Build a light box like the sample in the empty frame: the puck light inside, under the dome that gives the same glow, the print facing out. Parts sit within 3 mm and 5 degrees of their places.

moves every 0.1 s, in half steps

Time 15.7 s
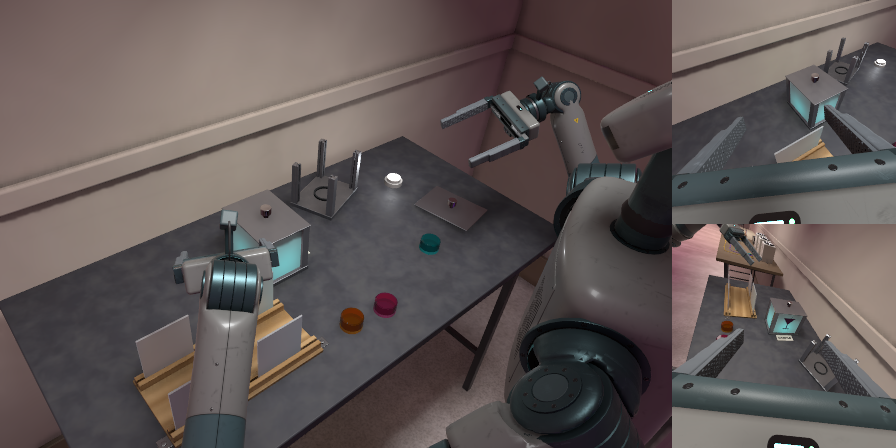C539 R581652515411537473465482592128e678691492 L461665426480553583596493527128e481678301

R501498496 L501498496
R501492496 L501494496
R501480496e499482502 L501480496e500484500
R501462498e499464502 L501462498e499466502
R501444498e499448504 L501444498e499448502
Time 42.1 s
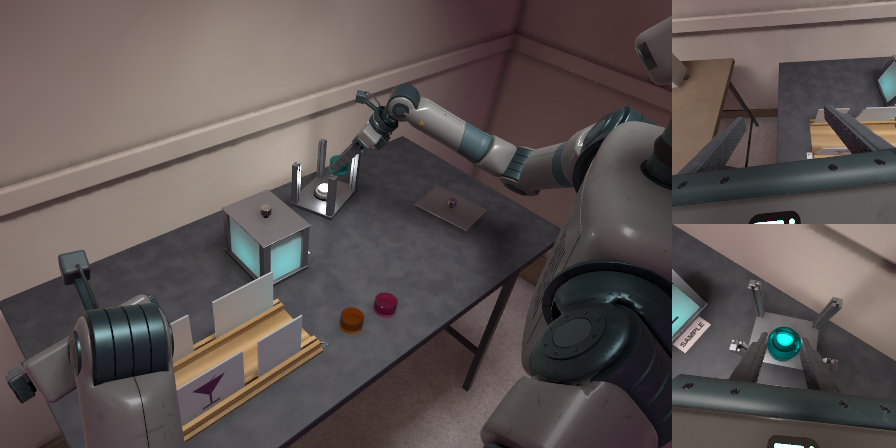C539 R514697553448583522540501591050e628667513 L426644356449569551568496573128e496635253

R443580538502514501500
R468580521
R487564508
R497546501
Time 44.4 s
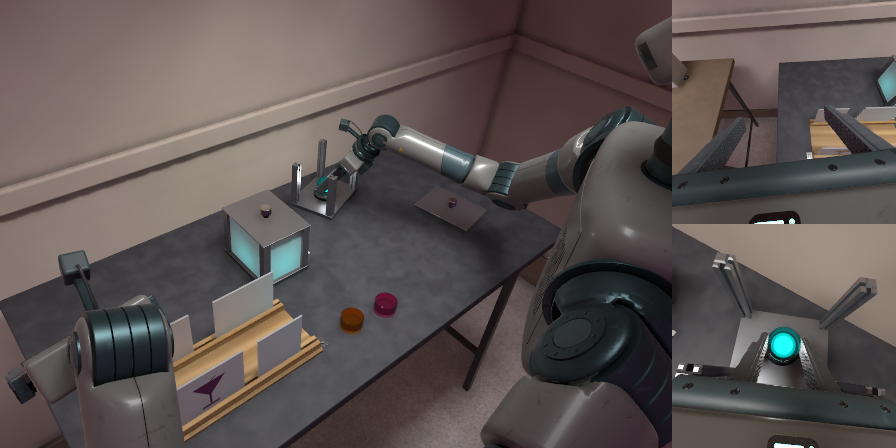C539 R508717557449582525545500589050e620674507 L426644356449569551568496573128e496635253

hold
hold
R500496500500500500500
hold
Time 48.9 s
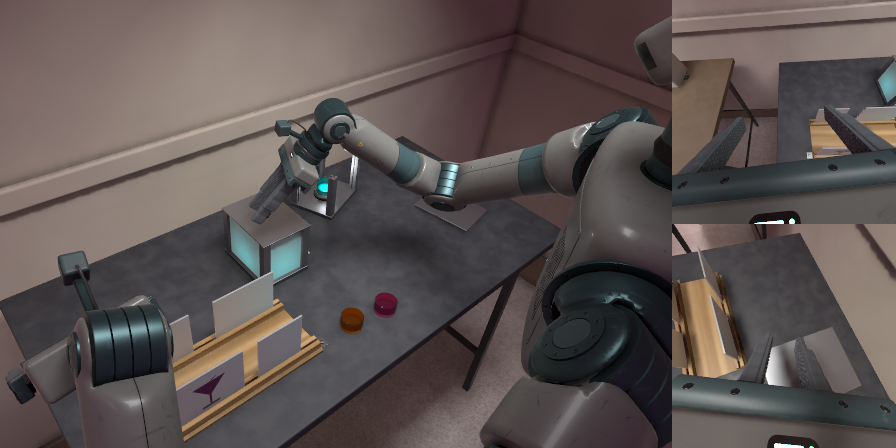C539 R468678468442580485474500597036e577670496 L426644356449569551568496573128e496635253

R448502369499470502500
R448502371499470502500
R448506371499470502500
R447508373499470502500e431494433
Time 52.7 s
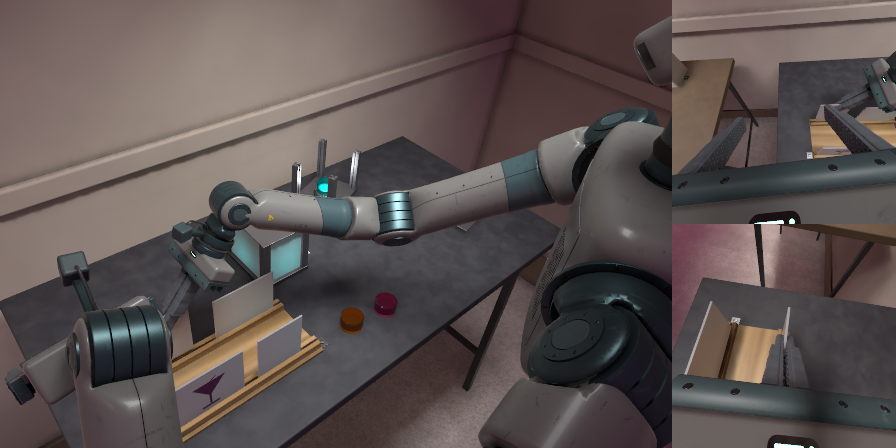C539 R434694404453579460434500575003e543665458 L426644356449569552568496573128e496634253

R512382521500506500500
R520374536500508500500
R527376553500512500500
R536386571500518500500
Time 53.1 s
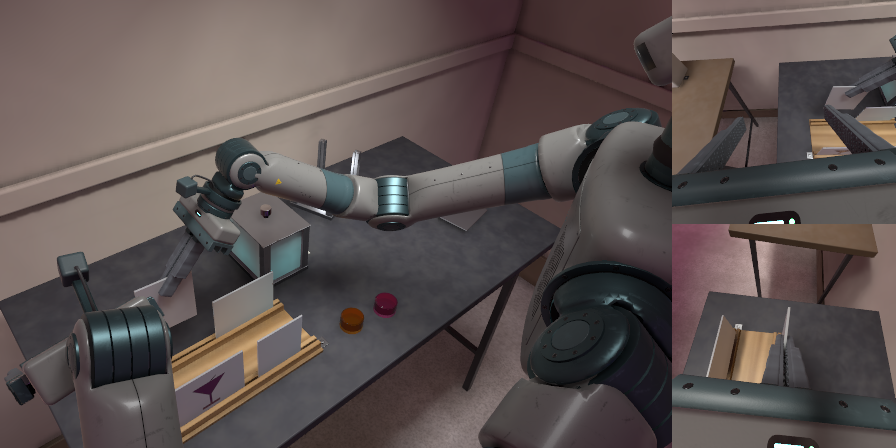C539 R437674410451579462439500579003e541659463 L426644355449569552568496573128e496634253

R542396585500522500500e506476552
R547412600500524500500e517484556
R551426607498526499500e524490561
R554440617498528499500e531492565
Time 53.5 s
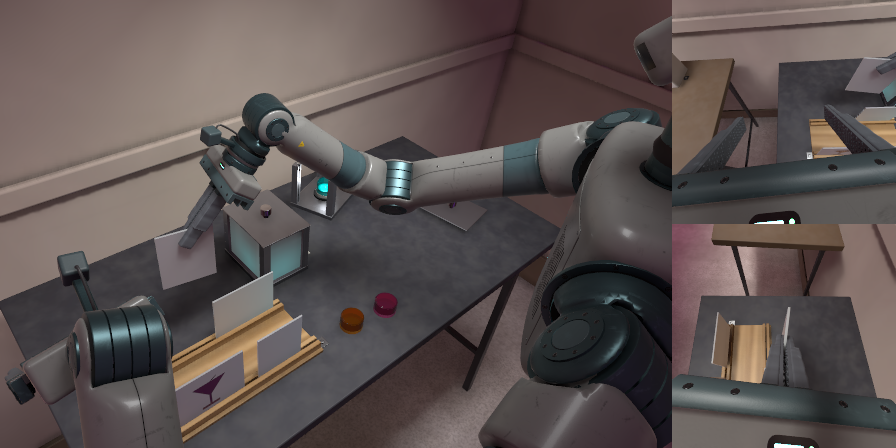C539 R445659427446579469450500587003e544656473 L426644356449569552568496573128e496634253

R559450622500530500500e538496565
R559460627500530500500e544500565
R561468627500532500500e548500564
R561476627501532498500e556492579
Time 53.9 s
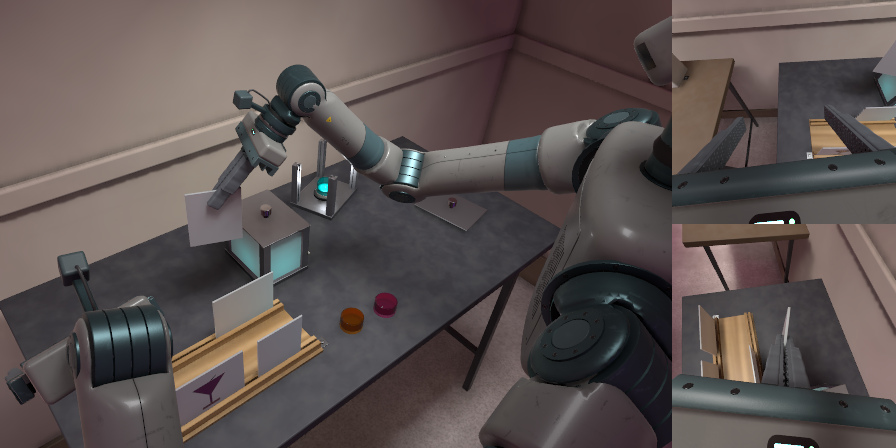C539 R454653447442578479467500594003e551656484 L426644356449569552568496573128e496634253

R563482628501532498500e564482588
R563488630501532498500
R564490631500532500500
R564494631500532500500
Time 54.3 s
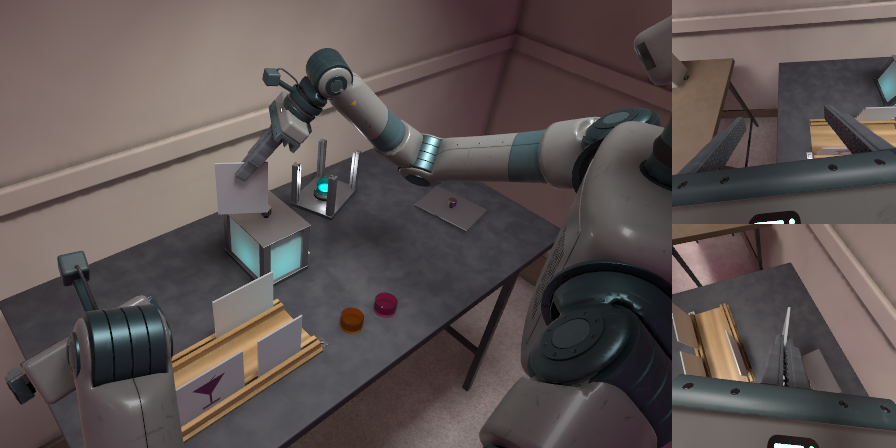C539 R464651469439579490485500599003e562654498 L426644356449569552568496573128e496634253

R564498631500532500500
R564498631500532500500e577492561
R564500631500532500500e584482565
R564502631500532500500
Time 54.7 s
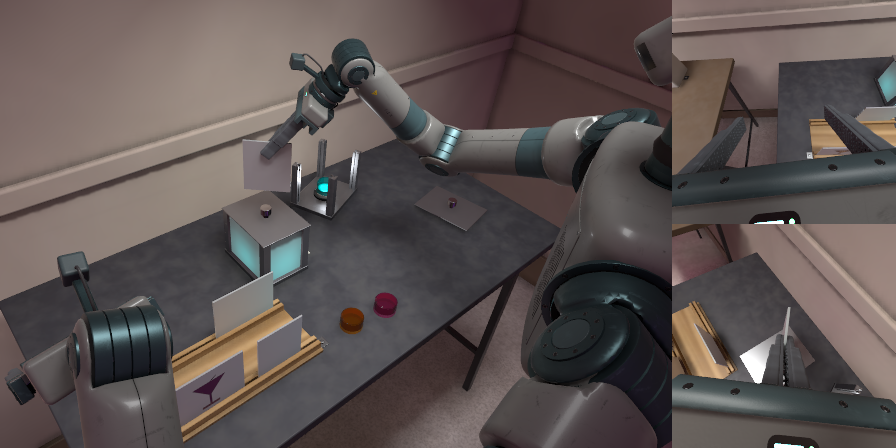C539 R475651491438579502503500600003e576653509 L426644356449569552568496573128e496635253

R566504631500532500500
R564504631500532500500
R565508629501532498500
R565510629503532499500
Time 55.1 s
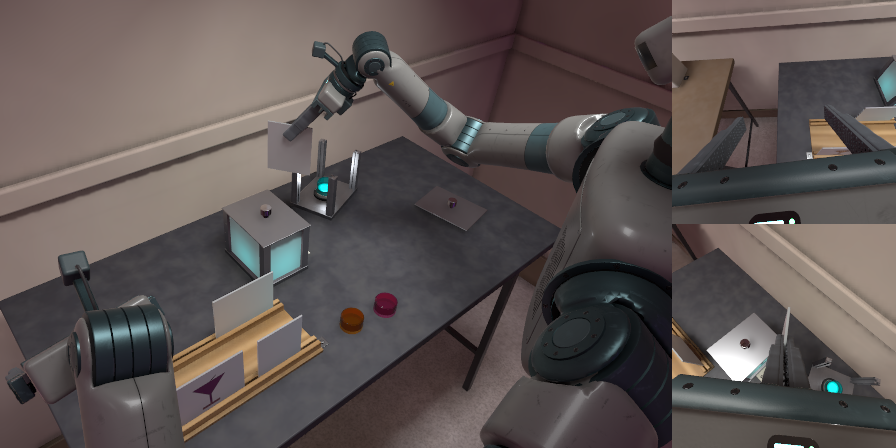C539 R485652513440579513522500598003e590651517 L426644356449569552568496573128e496634253

R566516627503532499500
R566524627502532501500e572504519
R562532619500530500500
R552542599500526500500
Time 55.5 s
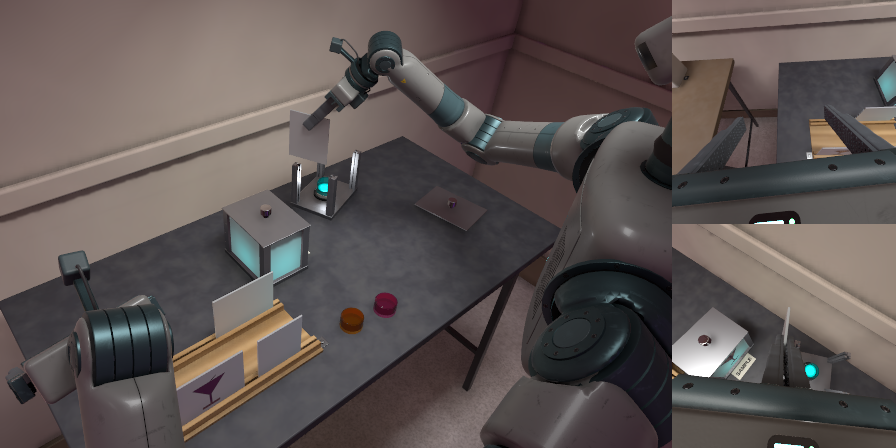C539 R496657534443579524539500592003e602651521 L426644356449569552568496573128e496635253

R540548572500520500500
R524546542
R511534518
R505520504
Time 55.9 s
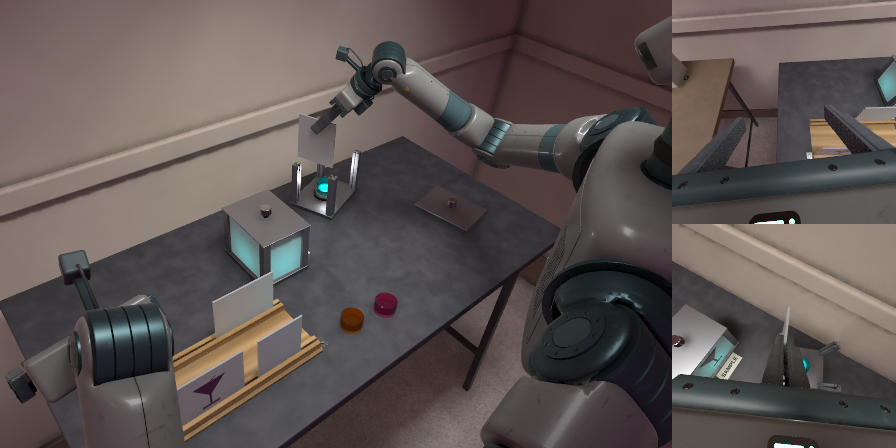C539 R499664541445579527545500589003e609653521 L426644356449569551568496573128e496635253

hold
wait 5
R501496498
hold
hold
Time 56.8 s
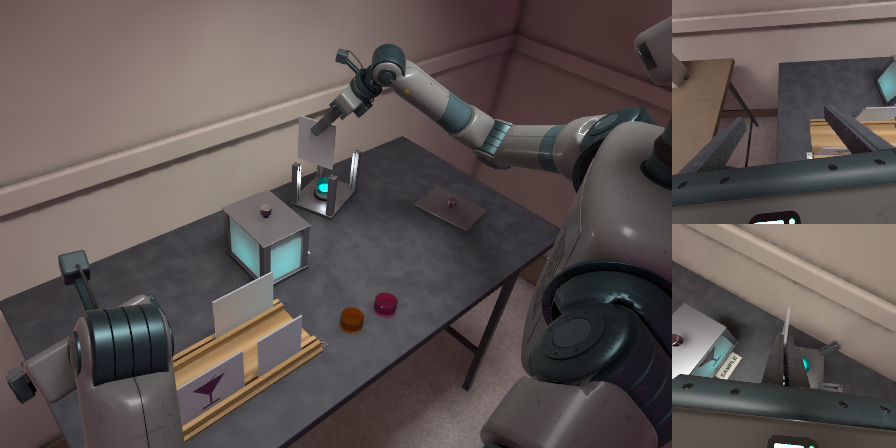C539 R499665541445579527545500589003e610654521 L426644356449569551568496573128e496635253

hold
R503504499
R504512499
R504520499
R504524499
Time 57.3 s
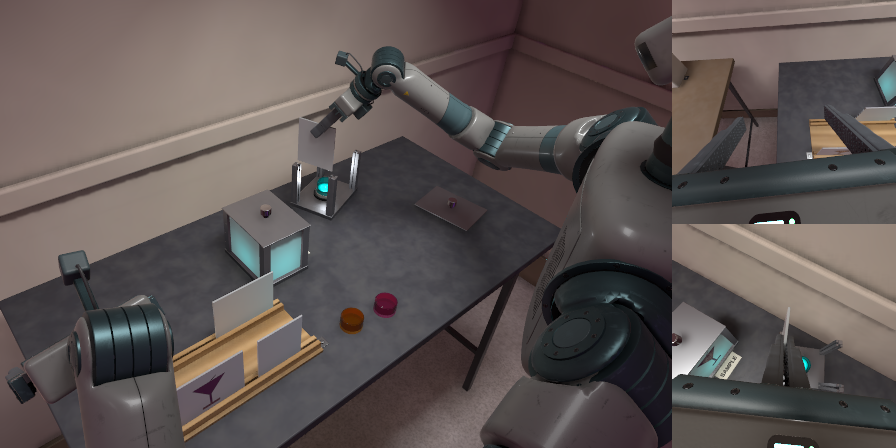C539 R499666541445579527545500589003e610655521 L426644356449569551568496573128e496635253

R503524499
R503524499
R503526499
R503534499
